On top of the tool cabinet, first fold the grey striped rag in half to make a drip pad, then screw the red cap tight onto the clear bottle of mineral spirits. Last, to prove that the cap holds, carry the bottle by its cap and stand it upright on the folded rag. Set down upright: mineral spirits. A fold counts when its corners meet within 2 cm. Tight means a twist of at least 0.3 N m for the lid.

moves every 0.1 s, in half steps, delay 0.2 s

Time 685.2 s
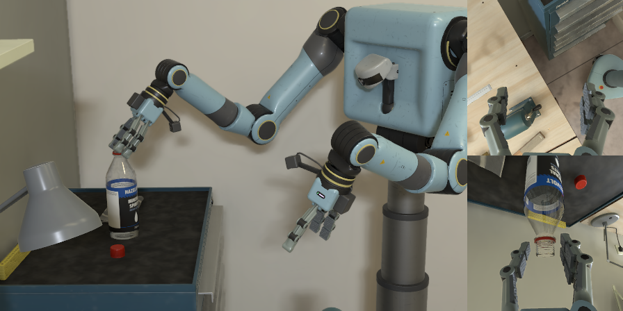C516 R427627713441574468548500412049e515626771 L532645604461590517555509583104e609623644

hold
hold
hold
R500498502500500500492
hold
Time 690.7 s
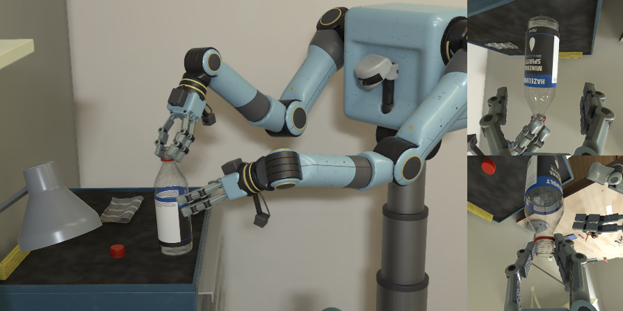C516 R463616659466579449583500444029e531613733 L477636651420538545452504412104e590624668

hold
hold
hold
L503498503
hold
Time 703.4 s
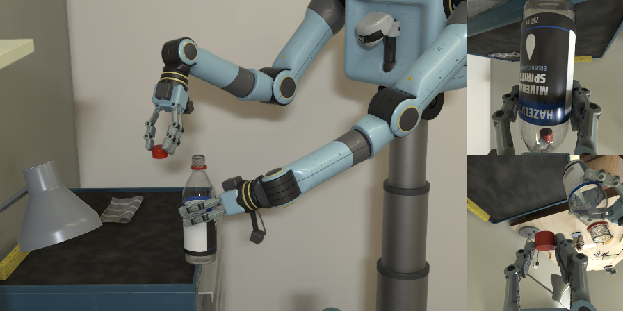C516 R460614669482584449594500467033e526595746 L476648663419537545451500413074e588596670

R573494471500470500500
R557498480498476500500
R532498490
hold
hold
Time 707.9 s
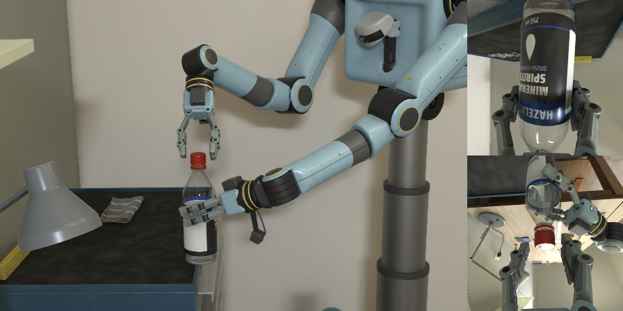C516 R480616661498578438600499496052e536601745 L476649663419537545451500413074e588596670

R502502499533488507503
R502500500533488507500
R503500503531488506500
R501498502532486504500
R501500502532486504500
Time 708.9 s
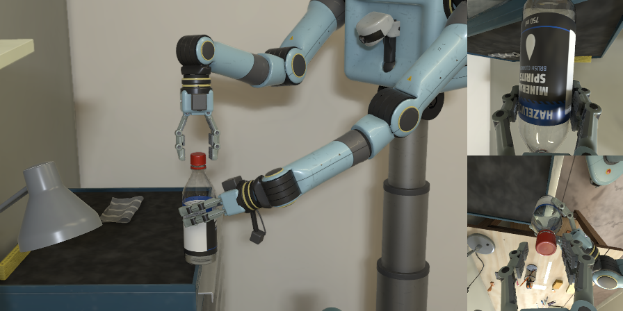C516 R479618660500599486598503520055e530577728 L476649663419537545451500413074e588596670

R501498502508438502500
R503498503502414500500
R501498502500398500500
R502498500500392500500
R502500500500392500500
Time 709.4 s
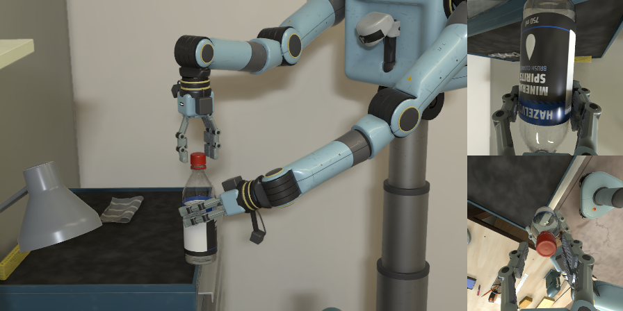C516 R479618661500600500581500559055e527566724 L476649663419537545451500413074e588596670

R502498500500390500500
R501498502500390500500
R501498502500390500500
R501500502500396500500
R502498500500416500500
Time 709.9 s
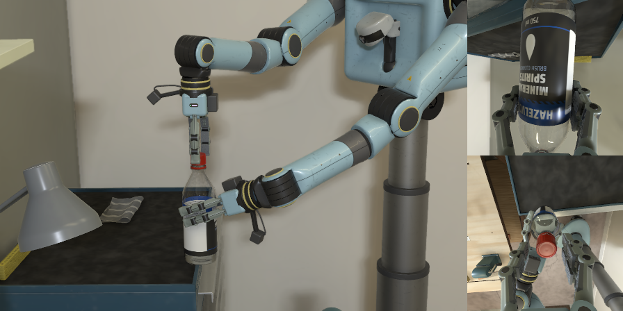C516 R479618661500600500499500600055e527566724 L476648663419537545451500413074e588596670

R502498500500442500500
R502498500500470500500
hold
hold
R501502502500500500491
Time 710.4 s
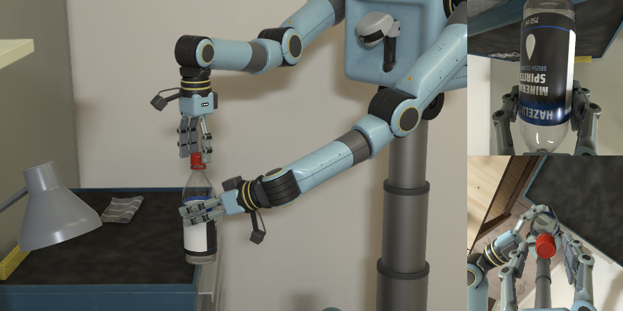C516 R479618661500600500440500580055e527567724 L476648663419537545451500413074e588596670

R503506505500500500460
R503506505500500500460
R501500502500500500460
R501498502500500500466
hold
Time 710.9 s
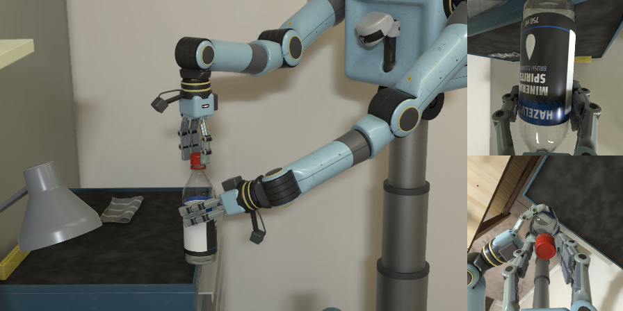C516 R480619661500600500439500580034e527568724 L476649663419537545451500413074e588596670

R501498502
hold
hold
hold
R502500500
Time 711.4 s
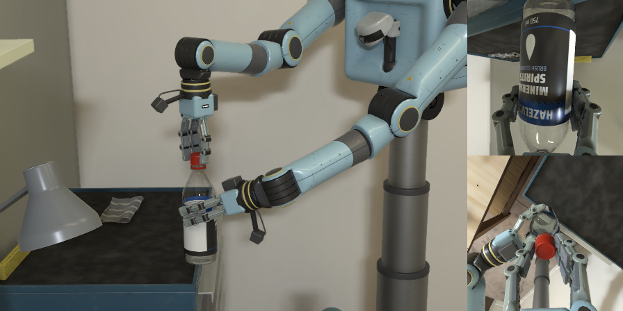C516 R480619661500600500439500579033e527568724 L476648663419537545451500413074e588596671

hold
R502502500
hold
hold
hold
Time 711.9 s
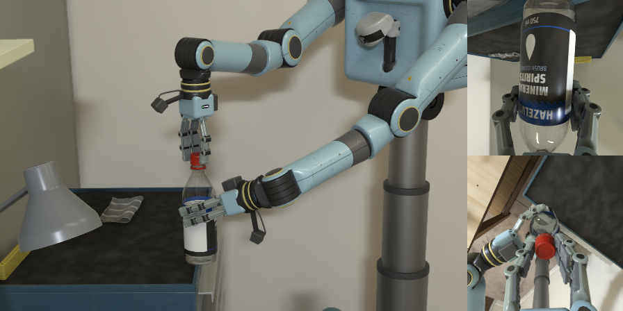C516 R480619661500600500439500580033e527567724 L476649663419537545451500413074e588596670

R501500502498520500500
R501500502498544500500
R501500502500574500500
R502502500500598502500
R502500500500610502500
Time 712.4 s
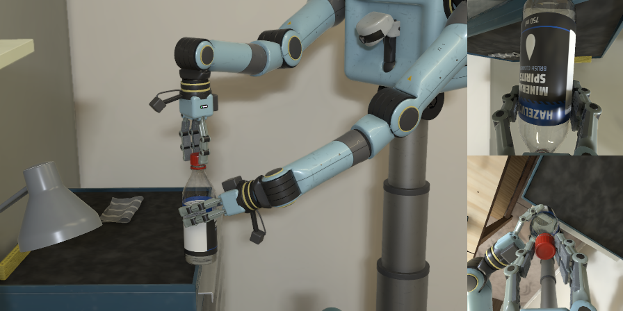C516 R480619661500600500451500587033e527568724 L476649663419537545451500413074e588596670

R502502500500612502500
R500500500500614500500
R500502502500614500500
R500500502500614502500
R501502502501612502500
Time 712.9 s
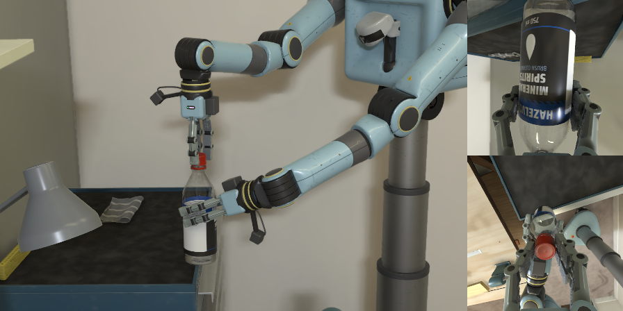C516 R480619661500600500539500592033e527568724 L476649663419537545451500413074e588596670

R502500500501612502500
R502500500500614500500
R500500502500614500500
R500502502500614500500
R500500502501612502500
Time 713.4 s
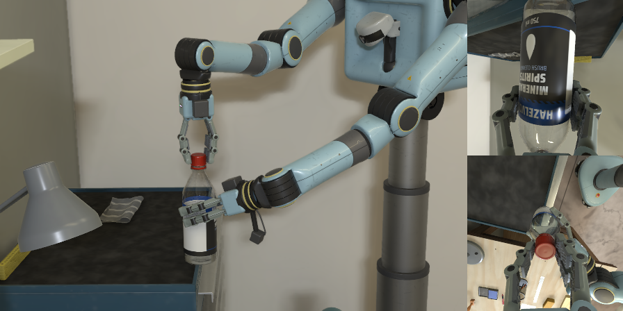C516 R480619661500600500598500518033e527568724 L476649663419537545451500413074e588596670

R501500502501612502500
R501500502501612502500
R501502502502614500500
R500500502502614500500 L502496500
R500500502502614500500
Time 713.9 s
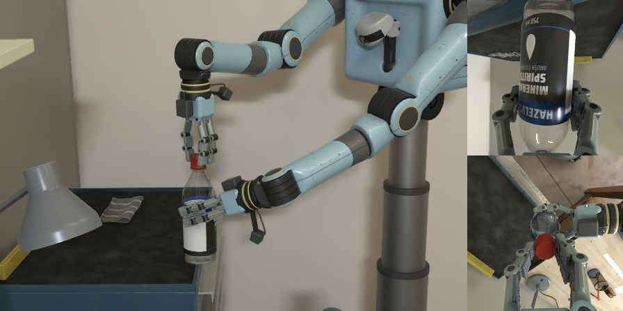C516 R480619661501600499570499429033e527568725 L476649663419537546451501413074e588596670

R501500502502614500500
R501500502502612500500
R501500502502612500500
R501500502502610500500
R501500502502596500500
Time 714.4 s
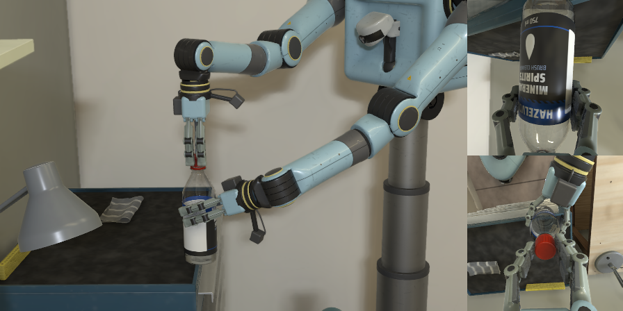C516 R480620661501600499479499402033e527568725 L476648663419537546451501413074e588596670

R503500503502578500500
R503500503502558500500
R503500503502542500500
R501500502500532500500
R500500502500524500500
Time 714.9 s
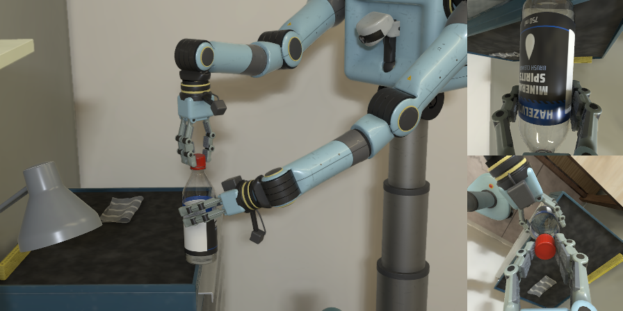C516 R480620661500600500418500443033e527568725 L476649663419537546451501413074e588596670

hold
hold
hold
R504498501500502500500
hold
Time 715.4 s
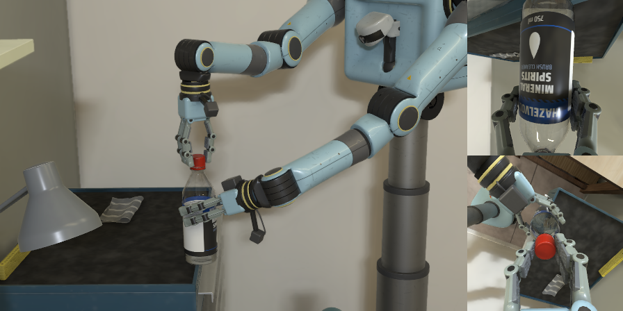C516 R479620661500600500410500457033e527568724 L476648663419537546450500413073e588596670

hold
hold
R501498502500528498500
R501498502500552498500
R501498502500554500500
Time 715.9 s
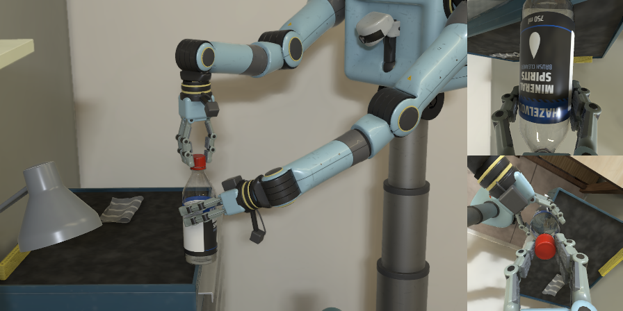C516 R480620661499600500410499457033e528568724 L476648663419537546450500413073e588596670

R502498500500544500500
R502498500498530500500
R502496500499520498500
R502496500499512498500 L500500500500496502500
R502496500500508500500
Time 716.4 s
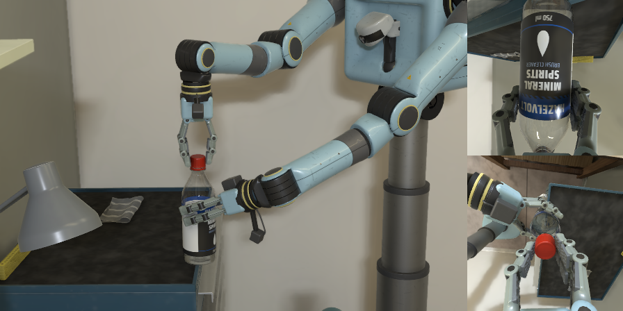C516 R480620661499600500401500488033e528568724 L476648663420537547450500414073e588596670

hold
hold
hold
hold
R500496502
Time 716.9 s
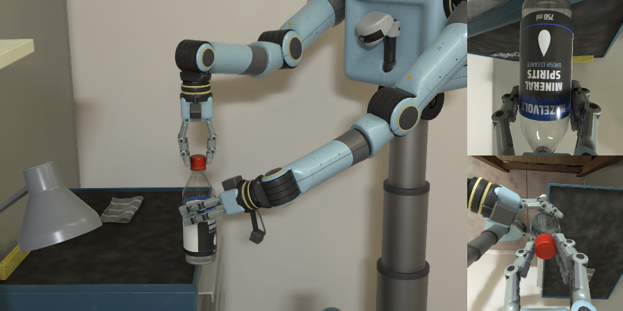C516 R480620661500600500400500493033e528568724 L476648663420537547449500414073e588596670

hold
R500494502
hold
R501494502
hold
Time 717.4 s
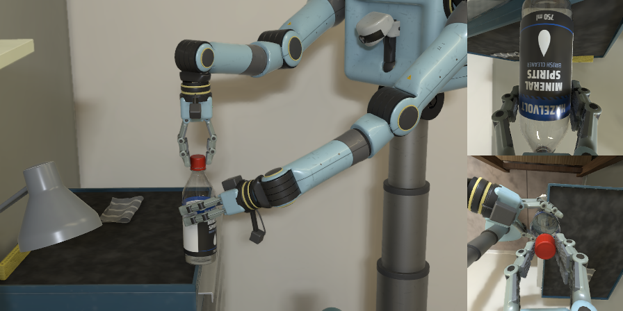C516 R480620661500600500400500493033e527568724 L476648663420537547450500414073e588596670

hold
L500500498500496500530
hold
L500500500
hold
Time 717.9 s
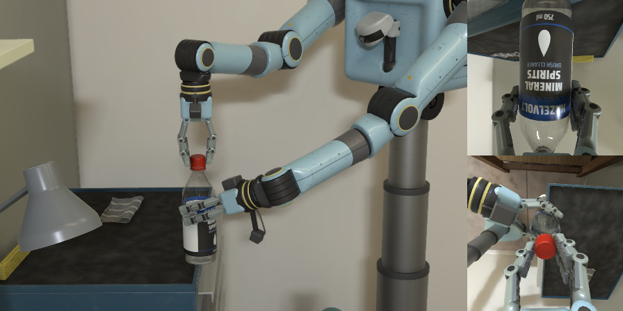C516 R480620661500600500400500493033e527568725 L476648663420537547450500414076e588596670

hold
hold
L509496498
L521488489
R498494508 L540482479
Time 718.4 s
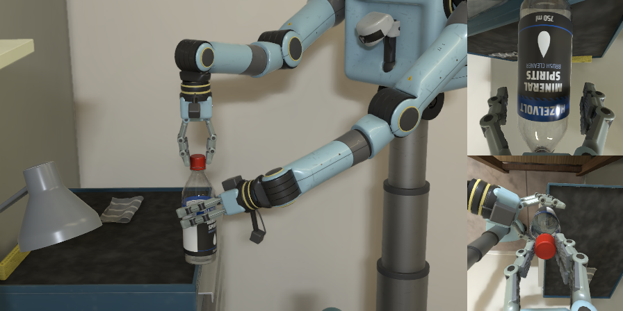C516 R479620661500600500400500495033e527568725 L476648663419537546451500413104e588596670

R491490518500502500500 L555474471
R479488532 L564472467
R470486544500504500500 L564468467
R461482556500506500500 L559472470
R453480569500508500500 L548476475
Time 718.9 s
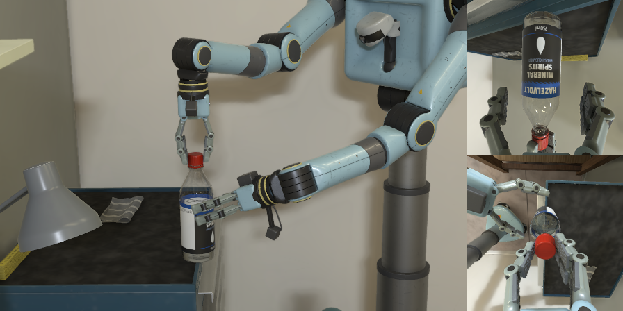C516 R477619664500600500400500495033e527570726 L486644657419537545451500413104e599606673

R447478577500508500500 L533484484
R439482584502508500500
R435486584502508500500
R433490584500510500500
R435494584500510500500
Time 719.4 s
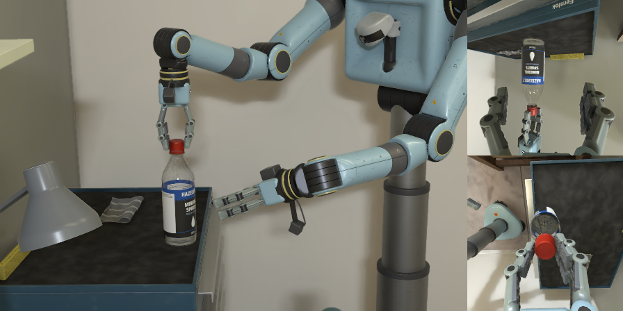C516 R465615681500600500400500502033e520577735 L497639651419537545451500413104e608611672

R437494585500510500500
R438496587502510500500
R440494588501510502500
R444496591501510502500
R447496594500510500500
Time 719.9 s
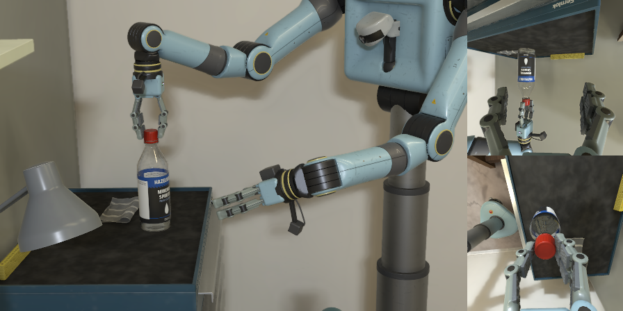C516 R448615702501600500401501510033e510578748 L497639651419537546451500413104e607611672

R451496595500510500500
R453494595500508500500
R458496592502508500500
R460496593500510500500
R464498590500510502500
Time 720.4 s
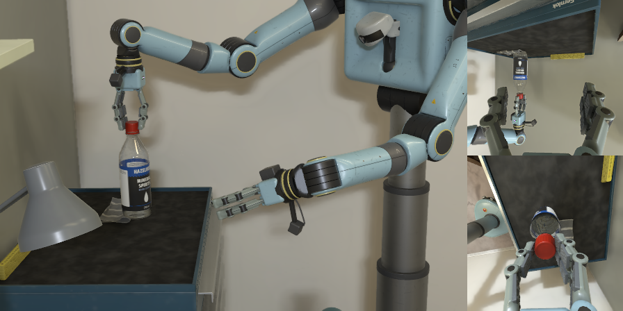C516 R434615726500600500402500518033e502578762 L496639651419537546451500413104e607611672

R467500589500508502500
R473502582502506500500
R477502573502506500500
R483500558500506500500
R487498544500506500500
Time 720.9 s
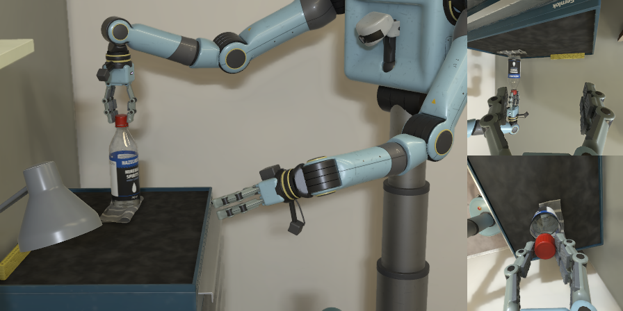C516 R425616748500600500403500526033e497577776 L496639652419537546451500413104e607611672

R493496529
R497496514
R501496502
hold
hold
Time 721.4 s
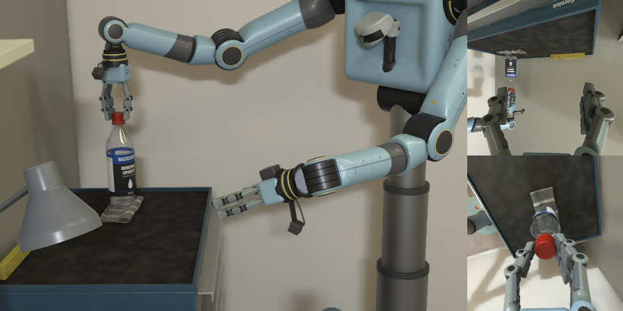C516 R421617758500600500404500529033e495575782 L496639652419537546451500413104e607611672

hold
hold
L502500500
R502498499
hold
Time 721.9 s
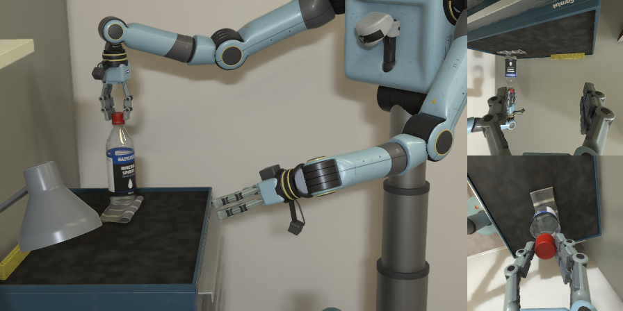C516 R421617758500600500404500529033e495575782 L496639651419537546451500413104e607611672

hold
R504494501
hold
hold
L502500499
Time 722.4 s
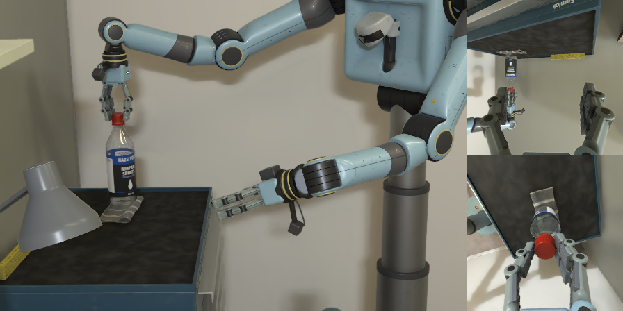C516 R421617758500600500404500529033e495576782 L496639651419537546451500413104e607611672

R500496500
R500508498498500501500
R500520498
R502528499496500501500
R502524499498500500500
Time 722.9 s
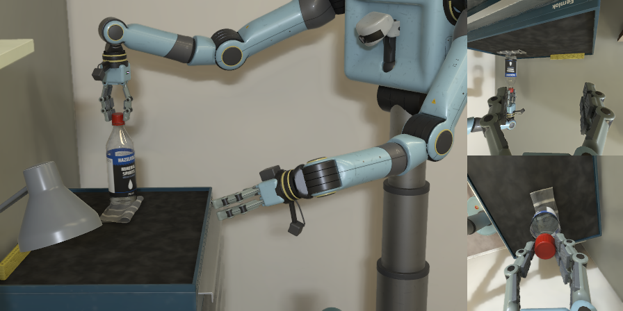C516 R421618758500600500404500529033e496576782 L496640651419537546451500413104e607611672

R502522499
R502516500
R502510500 L502498500
hold
hold
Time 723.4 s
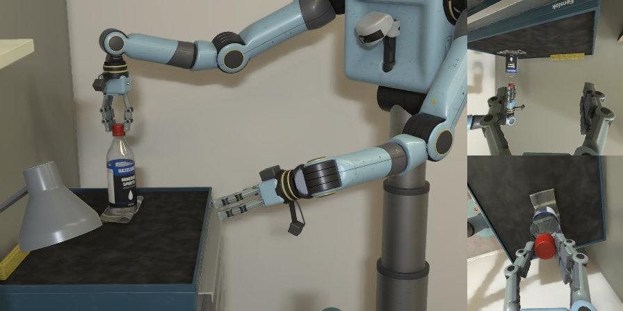C516 R421625758500600498404501529033e496578783 L496640651419537546451500413104e607611672

hold
hold
hold
R502506500500500500510
hold
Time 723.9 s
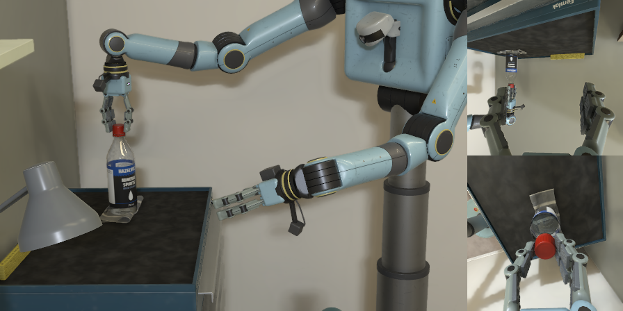C516 R421625758500600498404500529033e496578783 L497639651419537546451500413104e607611672

R502504500500500500517
hold
hold
hold
R500494500500500500509
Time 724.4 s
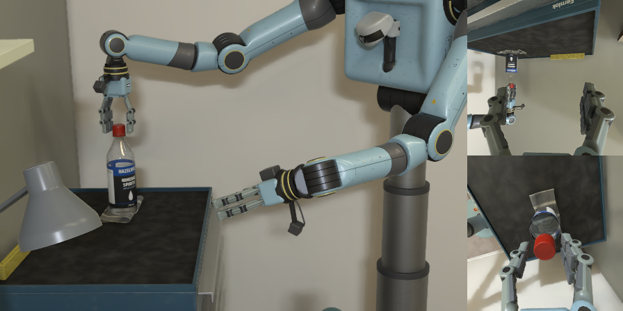C516 R421626758500600498404500529051e497578783 L496639651419537546451500413104e607611672

R500482500
R501464502500500500515
R503450505500500502500
R503448519496500509519
R509460546489500520500
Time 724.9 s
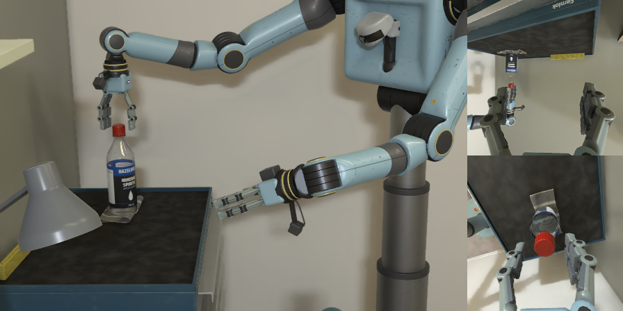C516 R421622758500600498404500529067e496577783 L496639651419537546451500413104e607611672

R513472569482500528519
R516480581479500532500
R517482577480500530513
R517484562483500527500
R512488540487500517500
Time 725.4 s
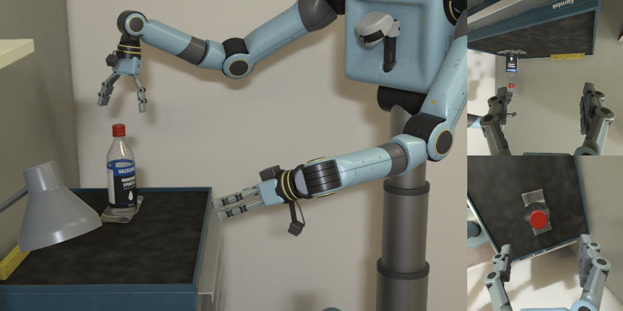C516 R423613769481598488406486530097e502585806 L496639651419537546451500413104e607611672

R507494520
R502498507498500501500
R500500500
hold
hold
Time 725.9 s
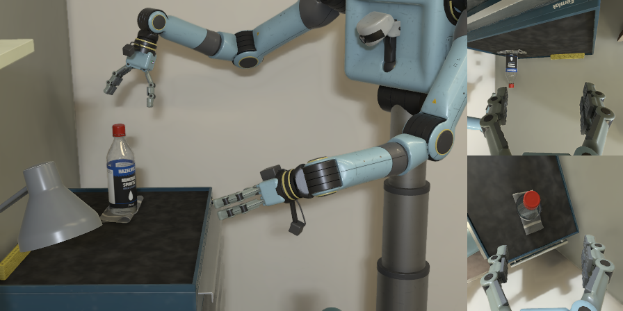C516 R426610779469593480408476532104e508582828 L497639651419537546451500413104e607611672

hold
hold
hold
hold
hold
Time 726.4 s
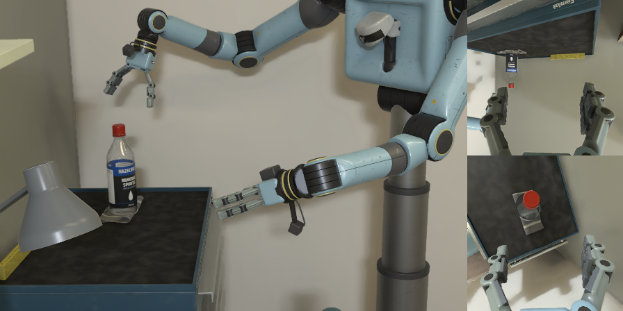C516 R426610779468593480408476532104e508582828 L497639651419537546451500413104e607611672

hold
hold
hold
hold
hold
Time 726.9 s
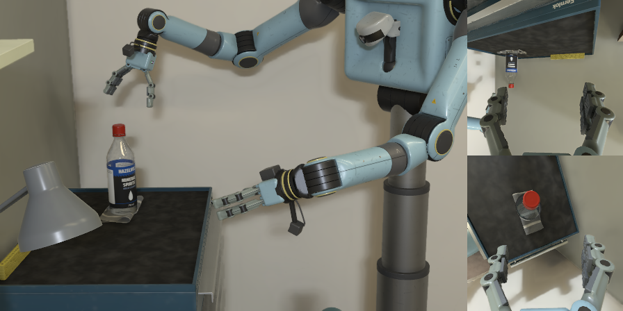C516 R426610779468593480408476532104e508582828 L497639651419537546451500413104e607611672

done
